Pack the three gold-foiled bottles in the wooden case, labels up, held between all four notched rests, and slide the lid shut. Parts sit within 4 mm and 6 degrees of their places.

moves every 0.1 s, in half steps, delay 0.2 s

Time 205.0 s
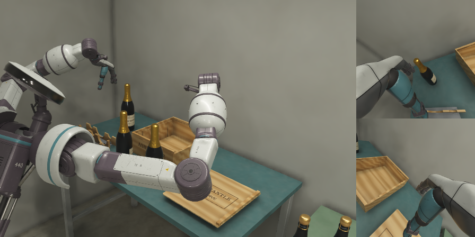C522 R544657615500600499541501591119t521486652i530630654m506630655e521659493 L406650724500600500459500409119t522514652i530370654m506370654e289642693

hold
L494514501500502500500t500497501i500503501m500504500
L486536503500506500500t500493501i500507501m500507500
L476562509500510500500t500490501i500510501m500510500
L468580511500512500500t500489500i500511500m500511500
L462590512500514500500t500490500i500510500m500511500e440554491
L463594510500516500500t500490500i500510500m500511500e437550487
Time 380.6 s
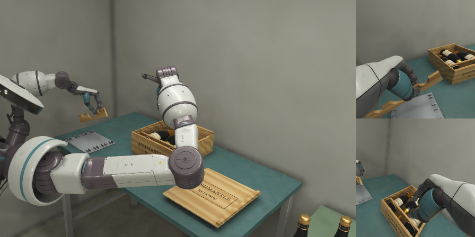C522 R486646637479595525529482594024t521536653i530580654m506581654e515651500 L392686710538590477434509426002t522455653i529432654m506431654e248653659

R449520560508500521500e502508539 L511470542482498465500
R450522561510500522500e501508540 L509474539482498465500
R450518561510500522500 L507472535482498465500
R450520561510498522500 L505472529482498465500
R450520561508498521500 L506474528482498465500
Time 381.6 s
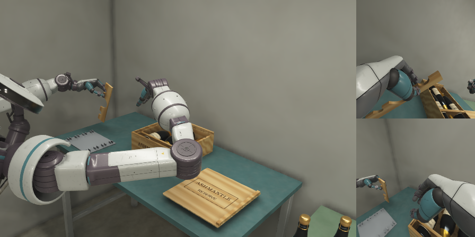C522 R458655670445576535533482593024t521535653i530580654m506581654e515655522 L399667730580541456445520419002t522455653i529432654m506431654e255676662

R449522563508498521500 L494482494479498466500e507582485
R448522562508498521500 L491484488479500466500e509590482
R449524563508500521500e488522554 L489486479480500464500e510596476
R449524560510500522500e485524554 L486484470480500464500e509600470
R449520560511500521500e483528558 L483484463480500464500e512604465
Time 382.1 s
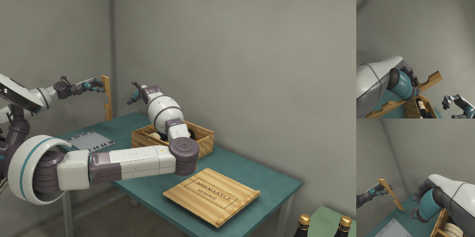C522 R444660686432562539535482592024t521535653i530580654m506581654e513661536 L398660730588508453453521414002t522455653i529432654m506432654e257694659

R449522560508498521500e479534560 L482486461480500464500e520608460
R449520560508498521500e478532559 L484488462481500467500e526606457
R456520553507500519500 L485490467483500471500e532596459
R466516540506500513500 L488492474487502475500t501483495e533578466
R483508520505500508500 L494492482e525548478
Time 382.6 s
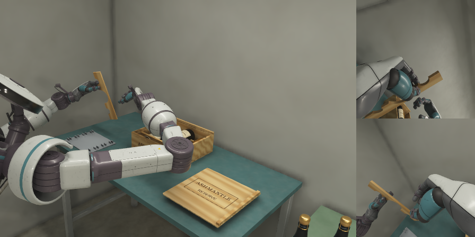C522 R430664702421545541537482591024t521535653i530580654m506581654e508668552 L394654722586474456460519410002t522455653i529432654m506432654e260718651

R496502507 Le515522491
L500498496499500497500
hold
hold
R488506504499502502500
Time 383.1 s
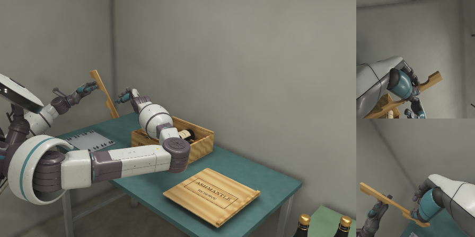C522 R425666707418538542538482591024t521535653i530580654m506581654e506671557 L392653718582462458462518409002t521454653i529431654m506431654e264729646

R473512509
R458518514498502503500
R453518518498502503500
R456518518
R464516516
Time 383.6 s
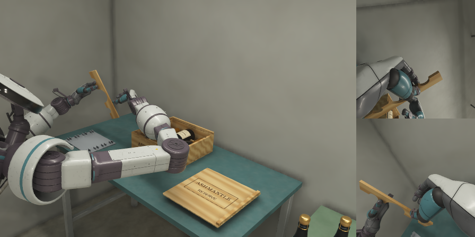C522 R420668709418538543540483590024t521535653i530580654m506581654e504673560 L392653718582462458462518409002t521454653i529431654m506431654e264729646

R474512512
R480508509e491506515
R490504505
hold
hold
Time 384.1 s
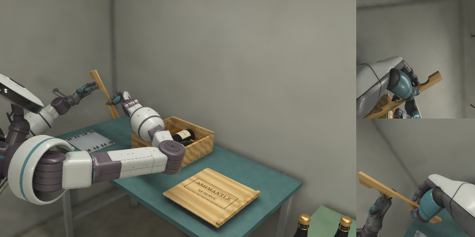C522 R412672712418537543540484590024t521535653i530580654m506581654e500678566 L392653718582462458462518409002t521454653i529431654m506431654e264729646

Rt500502500m500499500
Rt500505500i500496500m500496500
hold
Rt500504500i500496500m500495500
Rt500504500i500496500m500495500
Rt500504500i500496500
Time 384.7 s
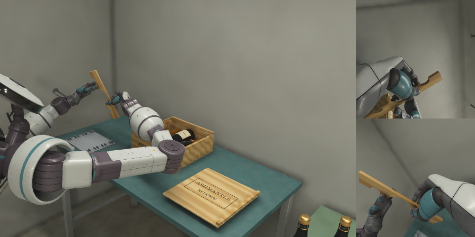C522 R411672713418537543540484590018t521539653i530577654m506578654e500678567 L392653718582462458462518409002t521454653i529431654m506431654e264729646

Rt500504500i500496500m500495500
Rt500504500i500496500m500495500
Rt500504500i500496500m499495500
Rt500499500i500496500m499500500
hold
